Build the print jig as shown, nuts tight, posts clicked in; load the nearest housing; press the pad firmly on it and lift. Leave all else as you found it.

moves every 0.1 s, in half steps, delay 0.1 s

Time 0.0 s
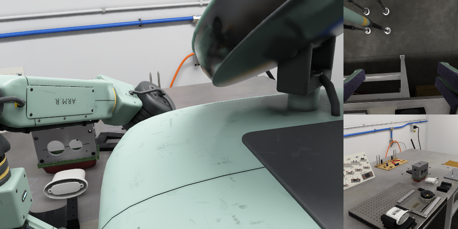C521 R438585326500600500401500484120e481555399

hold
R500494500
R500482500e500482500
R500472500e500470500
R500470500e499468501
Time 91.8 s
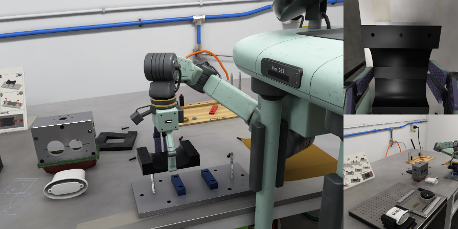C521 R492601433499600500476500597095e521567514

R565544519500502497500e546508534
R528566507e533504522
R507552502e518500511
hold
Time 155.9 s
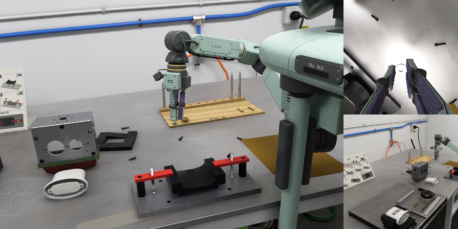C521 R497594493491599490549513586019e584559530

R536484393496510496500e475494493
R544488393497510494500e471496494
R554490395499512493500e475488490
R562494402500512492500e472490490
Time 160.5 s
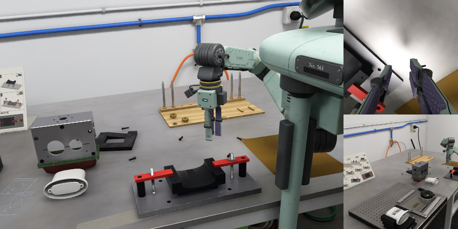C521 R523603477501600499548500588033e586567534

R459518622503468503500e544498498
R458516621503468503500e522514504
R458516621501468501500e514504501
R458518624503466500500e503504500
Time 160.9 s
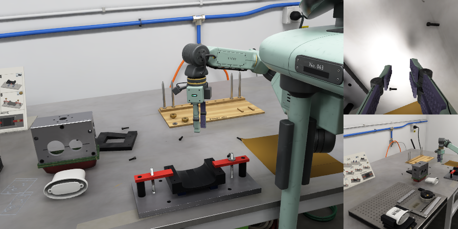C521 R515607501500600499527501596033e595569534

R459516622504468502500e493512504
R459516619503468503500e484508503
R459516619501468501500e479496500
R458516618503468500500e469502501
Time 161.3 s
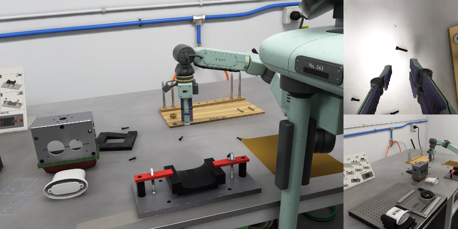C521 R506610526500600498504502600033e594571535

R456516622504466502500
R458518618503468503500
R464526601503476503500
R473534575503484500500
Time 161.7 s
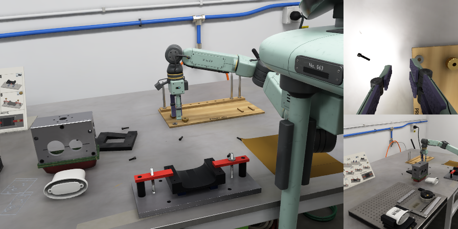C521 R498613551500600498482502598033e586573536

R485526543
hold
R499500501
hold
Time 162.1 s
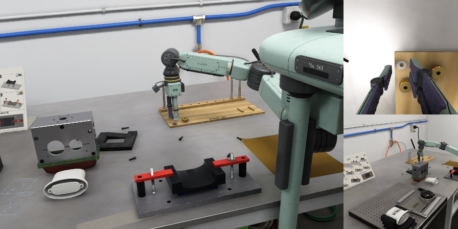C521 R496618558501600499477501597033e581576536

hold
hold
R500524503
R498544504
R500540503
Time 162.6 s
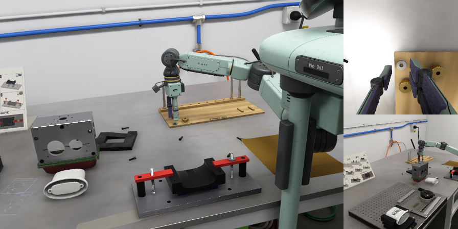C521 R496619558500600500477500597033e581576536

R501516501
hold
hold
R500502500500500500479
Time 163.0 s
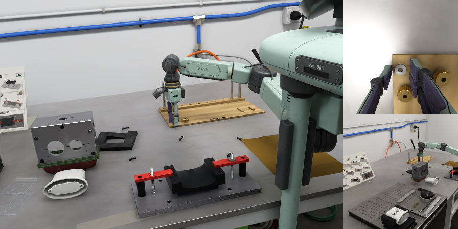C521 R496624559500600500477500597033e582579537

hold
hold
hold
hold
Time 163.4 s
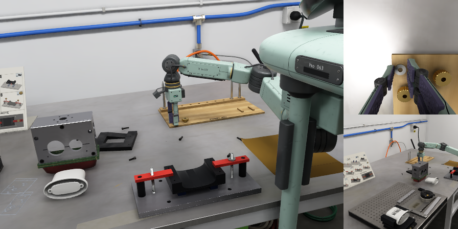C521 R496624559500600500477500597020e582579537

hold
hold
R500500500500500500490
hold
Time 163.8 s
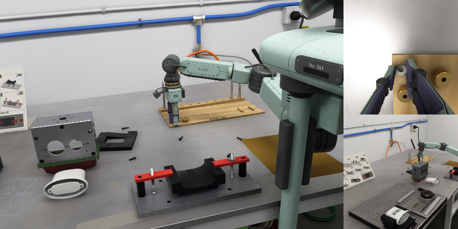C521 R496624559500600500477500597019e582579537

hold
hold
hold
R500484500
R497470494500496500500
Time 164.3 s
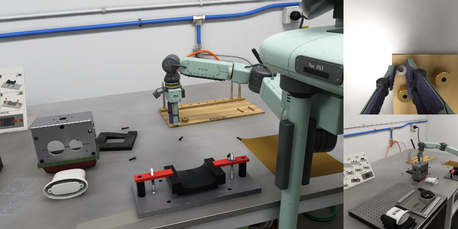C521 R496624559500600500477500597019e582579537

R494462463500482500500
R489466427500466500500
R485470396500450500500
R481472380499442499500
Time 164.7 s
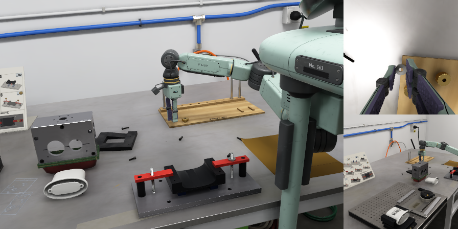C521 R494617551500600500465500594019e581575536

R480474370499436499500
R479474371499438499500e475468487
R479472368497436500500e471460483
R481472367497436500500e458472483
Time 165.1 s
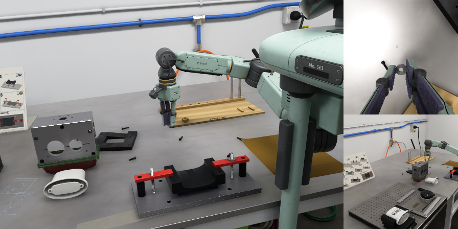C521 R490612526500600501429499570019e578571534

R479474368497436500500
R479476371499438499500
R478474367500436500500
R479472368499438501500
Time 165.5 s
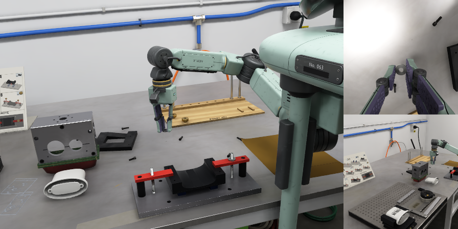C521 R486606499500600500405500532019e568566531

R480474370497438500500
R480476373499438499500
R480476373500438500500
R479474371499438501500
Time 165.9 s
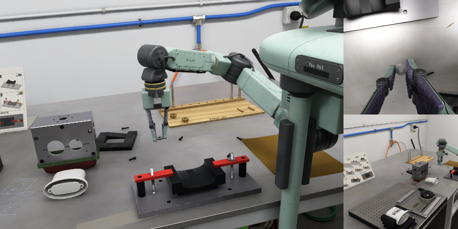C521 R482601471500600500401500486019e552564523

R479474368499436501500
R480478373499438499500
R484492386500450500500
R487508410499466501500
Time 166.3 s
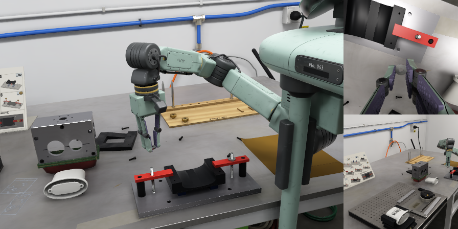C521 R478596444501600501417501444019e534561509

R493510450499482501500
R497506481
hold
hold
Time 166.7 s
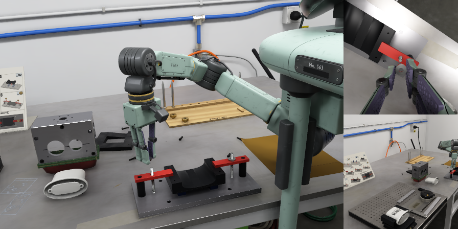C521 R476597432500600501428501431019e527562502

hold
hold
R507502493
R515504490
R513516491
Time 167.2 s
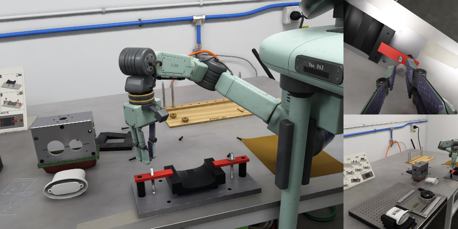C521 R476597432500600500427500431019e527562502

R506526497
R500532500
R499530499
R500532500
